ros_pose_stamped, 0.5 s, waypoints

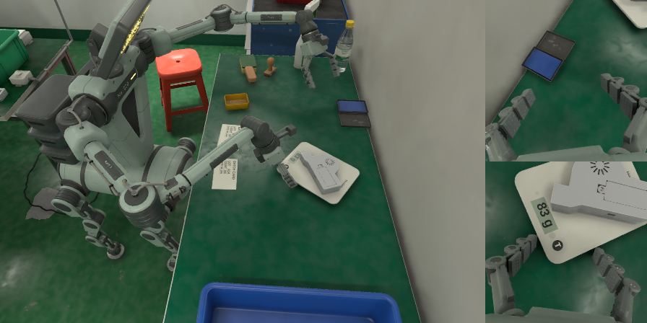R 668 -106 16, 41 21 -89, 46 -89 0, 102. L 759 292 93, 46 -42 -78, -67 -74 0, 116. Camera 665 -781 812, -13 65 -75, 98 20 0
right_pose: {position: {x: 0.6684, y: -0.1059, z: 0.0163}, orientation: {x: -0.944, y: -0.228, z: -0.230, w: 0.056}}
right_gripper: {position: 0.1020}
left_pose: {position: {x: 0.7593, y: 0.2919, z: 0.0930}, orientation: {x: 0.880, y: -0.342, z: 0.309, w: 0.118}}
left_gripper: {position: 0.1156}

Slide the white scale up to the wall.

right_pose: {position: {x: 0.7248, y: -0.0327, z: 0.0163}, orientation: {x: -0.968, y: -0.060, z: -0.245, w: 0.013}}
right_gripper: {position: 0.1018}
left_pose: {position: {x: 0.7597, y: 0.2920, z: 0.0935}, orientation: {x: 0.880, y: -0.342, z: 0.309, w: 0.118}}
